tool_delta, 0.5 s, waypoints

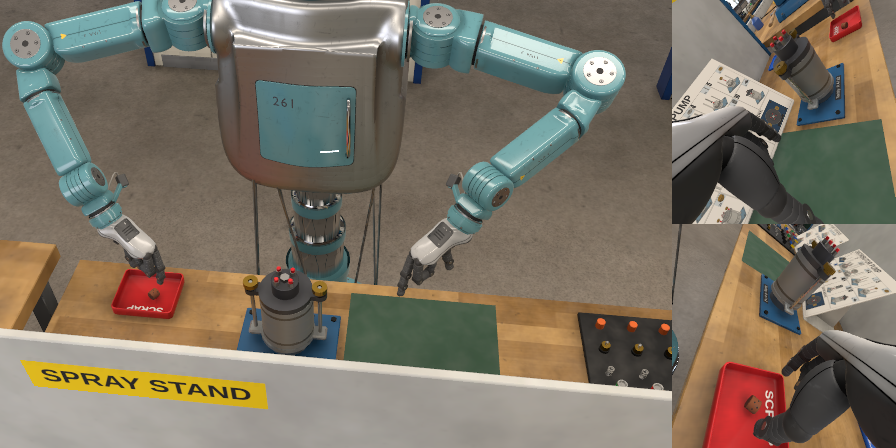R -387 1105 953, 0 100 0, 81 0 -59, 41, tips 15 9 124, 15 86 126, 6 44 74. L 176 1026 869, 0 100 0, 83 0 55, 72, tips 15 12 123, 15 -105 124, 6 -43 74. Base. Camera 1190, 0 71 70, 100 -1 0

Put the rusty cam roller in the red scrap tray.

R500500434500500500506t501495500i500504500m500500499 L501499500500500500501t500500500i500500500m500500500
